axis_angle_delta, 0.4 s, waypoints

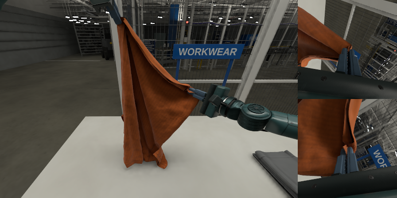R 558 -178 1261, 84 54 0, 15 -23 96, 3. L 580 104 1515, 77 -15 -62, 63 5 77, 3. Base. Head 0 28. Camera 120 0 1458, 88 0 -47, 0 -100 0

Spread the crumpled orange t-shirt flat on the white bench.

right position: 0.5 -1.5 3.1; rotation: 0.48 0.84 0.24 13.8; gripper: 0.1
left position: 0.3 1.4 -0.3; rotation: -0.46 0.84 -0.29 1.7; gripper: 0.0
base: 0.0 0.0 0.0
